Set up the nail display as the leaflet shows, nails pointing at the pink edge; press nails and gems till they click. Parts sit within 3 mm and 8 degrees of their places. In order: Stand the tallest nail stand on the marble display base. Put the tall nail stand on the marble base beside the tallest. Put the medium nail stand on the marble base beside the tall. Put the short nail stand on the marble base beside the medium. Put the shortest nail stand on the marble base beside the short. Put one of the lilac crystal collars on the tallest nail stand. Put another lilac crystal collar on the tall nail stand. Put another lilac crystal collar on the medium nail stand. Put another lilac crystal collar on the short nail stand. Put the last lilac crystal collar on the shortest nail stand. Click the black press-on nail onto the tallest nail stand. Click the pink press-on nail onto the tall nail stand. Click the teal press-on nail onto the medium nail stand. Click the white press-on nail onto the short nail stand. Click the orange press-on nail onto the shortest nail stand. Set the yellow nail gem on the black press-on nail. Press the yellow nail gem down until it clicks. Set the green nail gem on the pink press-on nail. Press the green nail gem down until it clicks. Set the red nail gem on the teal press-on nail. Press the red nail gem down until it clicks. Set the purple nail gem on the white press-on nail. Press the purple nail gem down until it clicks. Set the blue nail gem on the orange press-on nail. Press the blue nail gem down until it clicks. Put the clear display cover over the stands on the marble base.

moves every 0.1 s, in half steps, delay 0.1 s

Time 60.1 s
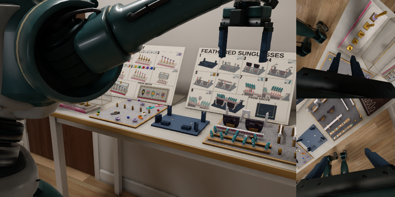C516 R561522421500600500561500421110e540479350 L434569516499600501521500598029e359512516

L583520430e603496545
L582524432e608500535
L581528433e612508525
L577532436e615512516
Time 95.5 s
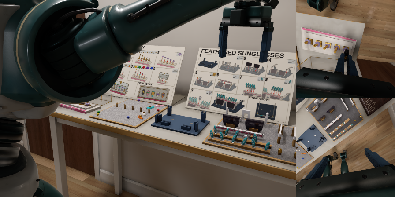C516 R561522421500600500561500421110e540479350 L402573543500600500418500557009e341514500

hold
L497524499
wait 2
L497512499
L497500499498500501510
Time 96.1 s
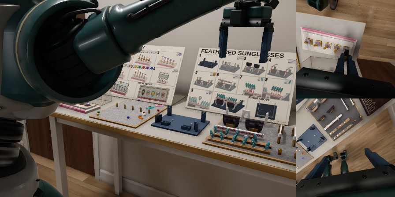C516 R561522421500600501561500421110e540479350 L402573543500600500418500557009e341514500

L497498499498500501508
hold
hold
L503498501
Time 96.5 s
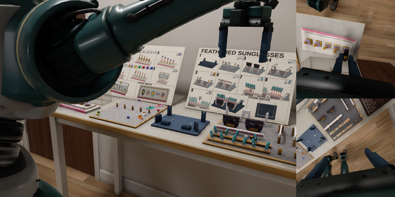C516 R561522421500600500561500421110e540479350 L402573543499600499418500557017e341514500

L507482500
L515466497500498500500
L540462496500492500500
L567466493500488500500
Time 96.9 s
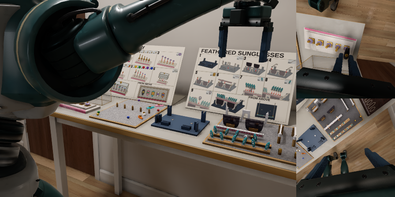C516 R561522421500600500561500421110e540479350 L403569543499600499418500557017e341513501

L590474492500484500500
L598484489500482500500
L605494489500482500500
L607498488500482500500
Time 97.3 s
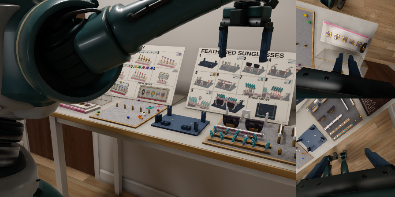C516 R561522421500600500561500421110e540479350 L420564541499600499412500547017e352512511

L607502488500482500500
Re500500500 L602506489502482499500e587488542
L605508489502480499500e590488537
L605508489502480499500e593492530
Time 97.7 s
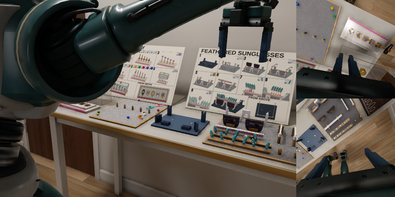C516 R561522421500600500561500421110e540479350 L443564539499600500406499535017e370510522

L604514488500482500500e596494524
L602516489500482500500
L603516490501482497500
L602520489501482497500
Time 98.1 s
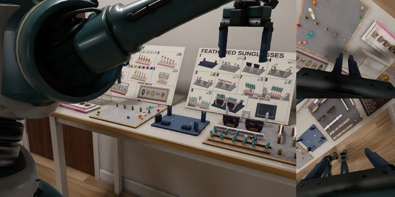C516 R561522421500600500561500421110e540479350 L466566536499600500402499521017e391509527

L604522488500482500500
L604526488500482500500
L601530490502482499500
L596534490502484499500
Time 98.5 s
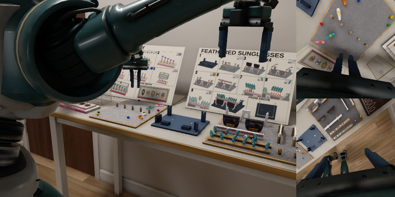C516 R561522421500600500561500421110e540479350 L488571534499600500400499508017e414511527

L593540492502484499500
L583548492502486499500
L561550494502490499500
L534542497502494499500
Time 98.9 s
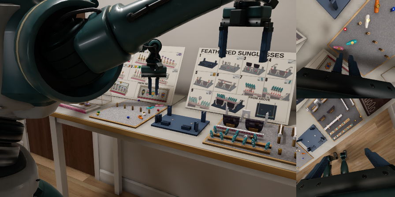C516 R561522421500600500561500421110e540479350 L507579532499600500400499496017e434515520

L513526501
hold
hold
hold
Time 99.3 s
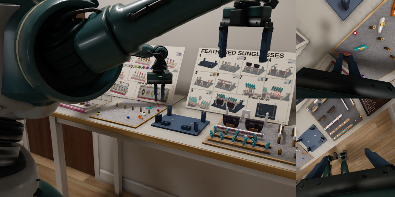C516 R561522421500600500561500421110e540479350 L512585531499600501400499493017e439518517

hold
L500512500
L500524500
L498524501
L501514502
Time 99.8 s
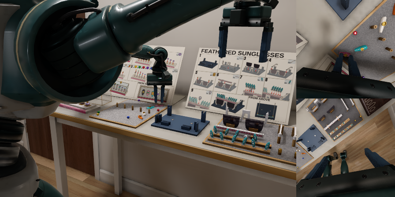C516 R561522421500600500561500421110e540479350 L512588531499600501400499494017e439520517

L500508500
L500504500500500500483
L500502500
hold
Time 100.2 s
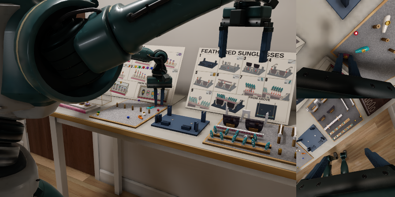C516 R561522421500600500561500421110e540479350 L512590532499600501400499494012e440521516

hold
L499498498
L493480500500504500500
L482460502500510500500
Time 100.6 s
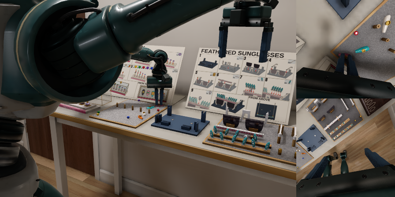C516 R561522421500600500561500421110e540479350 L512590531499600501400499494009e439521516

L457446504500526500500
L432442506498544501500
L412446507498556501500
L401454505498562501500e396470534
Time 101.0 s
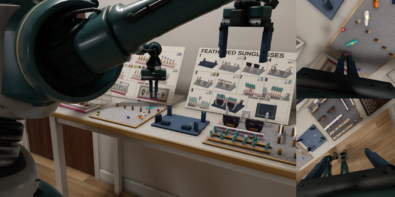C516 R561522421500600500561500421110e540479350 L504580532500600501401499512009e429515522

L396460505498564501500e396474524
L395464506498566501500e394480516
L391470508498568501500
L391472508498568501500
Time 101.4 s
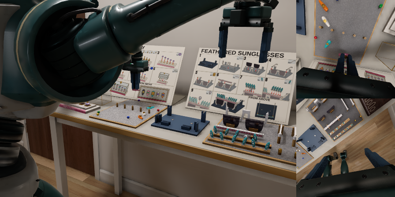C516 R561522421500600500561500421110e540479350 L482571533500600501417499555009e407510527

L391476508498568501500
L393478507500568500500
L392482506501568502500
L392484506499568503500
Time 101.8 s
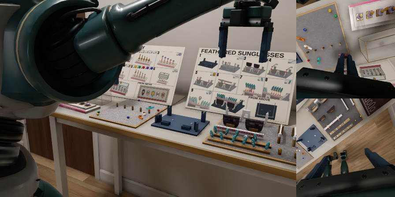C516 R561522421500600500561500421110e540479350 L459565535500600500453500588009e384509526

L391488508498568501500
L391492508498568501500
L393496507498568501500
L395502506501568502500
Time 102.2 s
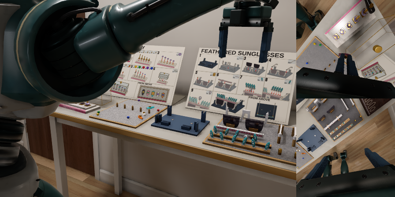C516 R561522421500600500561500421110e540479350 L436563536500600500501500600009e363511519

L397512507501566502500
L402522506498562501500e432514439
L431532504498544501500e455514456
L459536503500526500500
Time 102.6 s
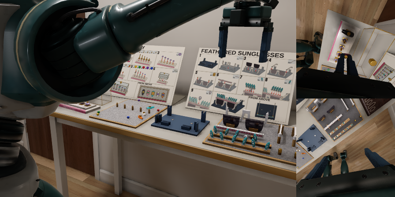C516 R561522421500600500561500421110e540479350 L414565538499600500547500589009e346513506

L484522501501512502500
L496508500
hold
hold
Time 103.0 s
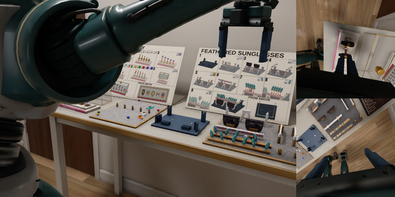C516 R561522421500600500561500421110e540479350 L409570538499600500557501582009e343514503

L500512500500498500500
L502522499500496500500
L502522499
L500512500
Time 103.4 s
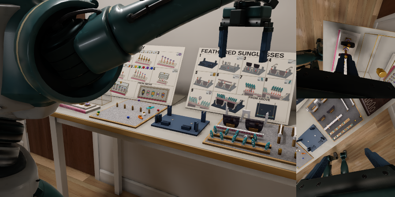C516 R561522421500600500561500421110e540479350 L409572538499600500556501583009e343514503

L500510500
L500510500
hold
L500502500
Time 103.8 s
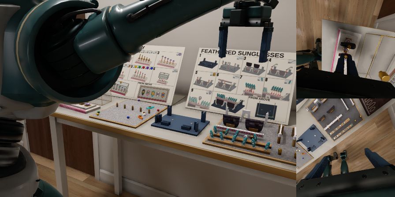C516 R561522421500600500561500421110e540479350 L409575538499600500556501583009e343514503

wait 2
L500508500
L500514500
L500522500
L498528501
hold
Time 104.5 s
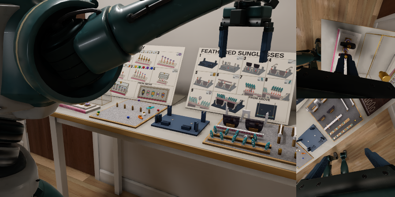C516 R561522421500600500561500421110e540479350 L409575538499600501556500583009e343513503

hold
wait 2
L497514499
L497504499498500501510
L497500499498500501508
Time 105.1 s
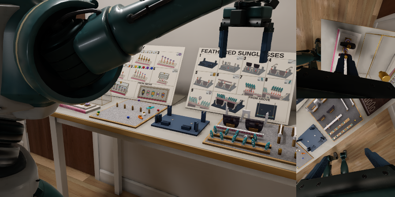C516 R561522421500600500561500421110e540480350 L409575538499600501556500583009e343513503

hold
hold
L503498501
L507482500500498500500
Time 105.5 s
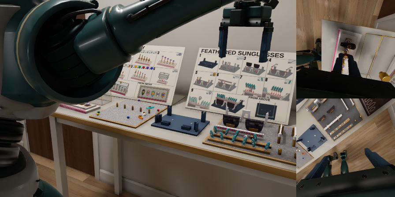C516 R561522421500600500561500421110e540479350 L409575538498600500556501583017e343513503

L519466497500494500500
L547462491500482500500
L575468487500472500500
L596480486500466500500
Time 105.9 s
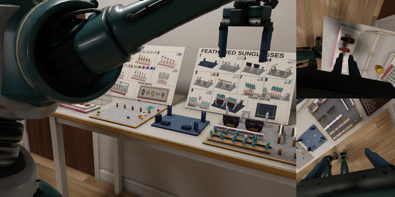C516 R561522421500600500561500421110e540479350 L414569537499600500550501586017e346513506

L603488483500462500500
L605498482500462500500
L605502482501462497500e588488548
Re500494500 L606506484501462497500e593486540
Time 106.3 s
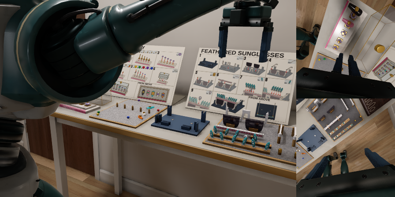C516 R561522421500600500561500421110e540479350 L435566534498600500526500597017e363512518

L606508484500460500500e599488536
L606512484500460500500
L608514483502460499500
L605520482502462499500
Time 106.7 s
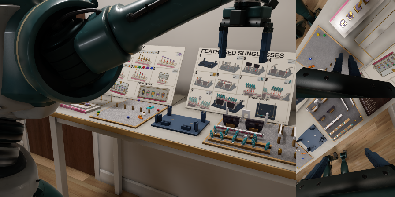C516 R561522421500600500561500421110e539479350 L458568530499600500497500600017e384509526

L605522482501462497500
L606526484501460497500
L606532484502460499500
L602540484500464500500
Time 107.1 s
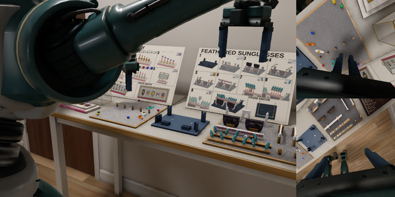C516 R561522421500600500561500421110e539479350 L481572526499600500469499595017e406511528

L591546486502468499500
L564548489502476499500
L539546494502484499500
L516528499
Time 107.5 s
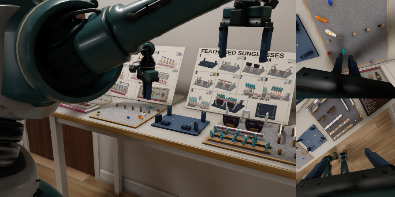C516 R561522421500600500561500421110e539479350 L500582523499600501448499585017e426515523

hold
hold
hold
hold
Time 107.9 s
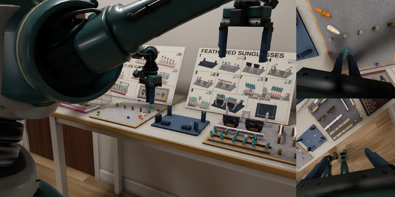C516 R561522421500600500561500421110e539479350 L502585523499600501445498584017e428517522

hold
L501514502
L501526502
L500524500
L499514498
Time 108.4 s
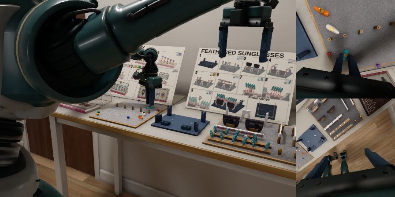C516 R561522421500600500561500421110e539479350 L502588523499600501445498584017e428518522

L499508498
L500504500499500498483
hold
L500500500500500500500
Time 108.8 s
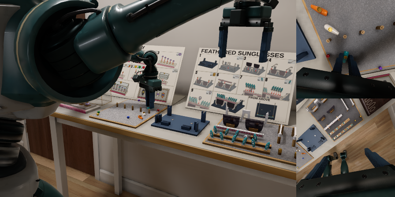C516 R561522421500600500561500421110e539479350 L502590523500600501445499584016e428519522

hold
L500498500
L494482502500506500500e493484504
L485462503500514500500
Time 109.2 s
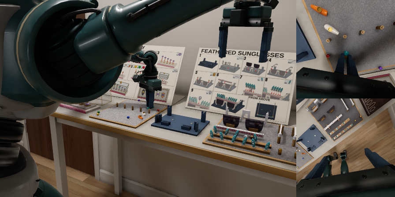C516 R561522421500600500561500421110e539479350 L502590523499600501445499584009e428519522

L464452504500532500500
L447452506500550500500
L433456507498562501500
L431462507498564501500
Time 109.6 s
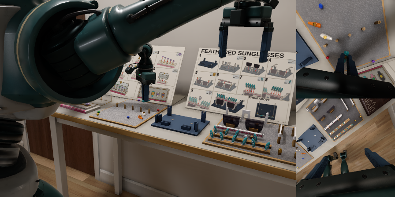C516 R561522421500600500561500421110e539479350 L495581524500600502465498594009e420514525

L432468508500564500500
L432474508500564500500
L430478510499566503500
L429480508499566503500
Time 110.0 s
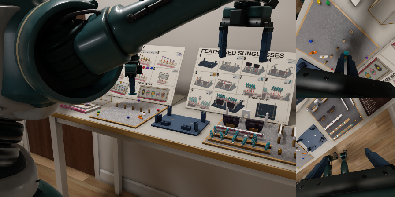C516 R561522421500600500561500421110e539479350 L480574526501600501512499599009e405511528

L429482508500566500500e431490497
L432482508500564500500
L432484508498564501500
L431488507498566501500
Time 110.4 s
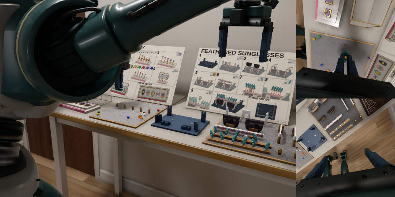C516 R561522421500600500561500421110e540479350 L465569528500600501557499582009e390509527

L431488507500566500500
L432488508501566502500
L432490508501566502500
L432492508498564501500
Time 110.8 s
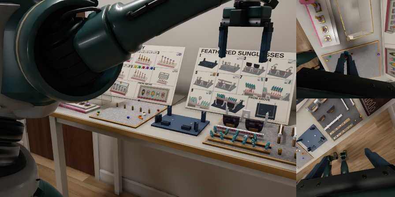C516 R561522421500600500561500421110e540479350 L452567529500600501586499551009e375510524

L429494508498566501500
L430498510500566500500
L432502508500566500500
L429506508501566502500
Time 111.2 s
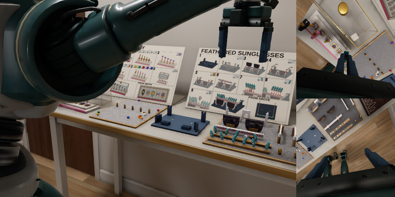C516 R561522421500600500561500421110e540479350 L435566531500600500600500500009e361511517

L432510508501564502500
L436518508500560500500e453510461
L451528505498546501500e468510468
L469532503498530501500e481508481
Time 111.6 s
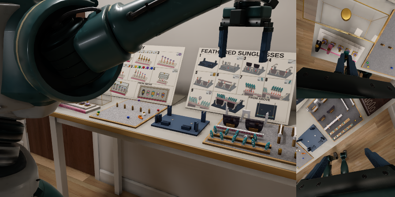C516 R561522421500600500561500421110e540479350 L421568532500600500589500455009e349512509

L487520501501514502500
L496508500
L500502500500500500500
hold
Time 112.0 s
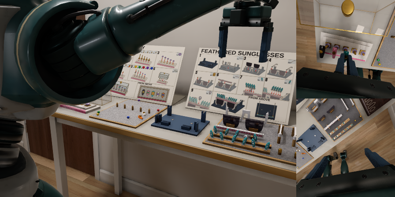C516 R561522421500600500561500421110e539479350 L417572533499600500582501443009e347513507

L500500500
L500500500
L500510500
L500522500500502500500
L500520500
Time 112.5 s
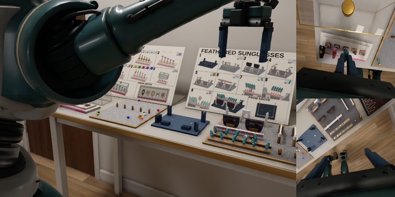C516 R561522421500600500561500421110e539479350 L417573533499600500582501443009e347513507

L500512500
L500510500
L500510500
L500506500
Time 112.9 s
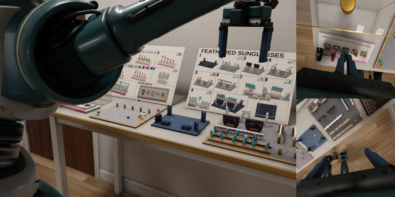C516 R561522421500600500561500421110e539479350 L417577533499600500582501443009e347513507

hold
hold
L500508500
L500516500
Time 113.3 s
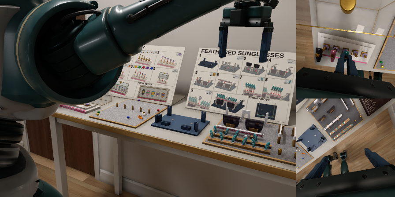C516 R561522421500600500561500421110e539479350 L417577533499600500582501442009e347513507

L500522500
L498526501
L497526499
hold
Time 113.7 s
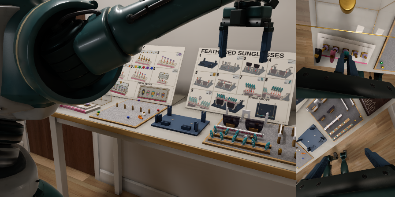C516 R561522421500600501561500421110e539479350 L417578533499600500582501443009e347513507

hold
L497512499
L497500499498500501510
L498498501498500501507
L500498500
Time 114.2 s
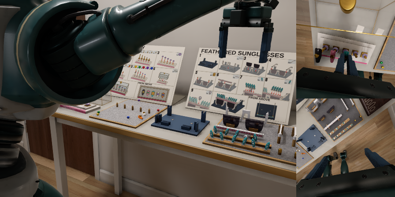C516 R561522421500600500561500421110e539480350 L417578533499600500582501442010e347513507

hold
L502496499
L506482498
L517468494500504500500
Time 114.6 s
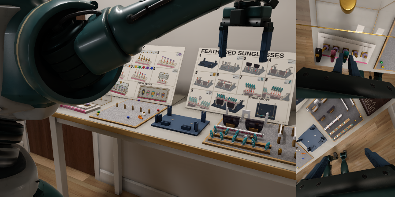C516 R561522421500600500561500421110e539479350 L417577533499600500582501443016e347513507

L546464482500512500500
L572468472500518500503
L591480465500522500500
L601490461500526500500e586490556
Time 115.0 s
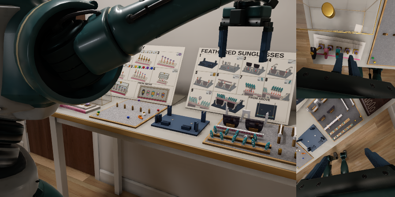C516 R561522421500600500561500421110e539479350 L426570530499600500577501437019e353513512

Re500494500 L605498460500526500500e596484552
L604504461500526500500e603484545
L604508461502526499500
L604512459499526498500
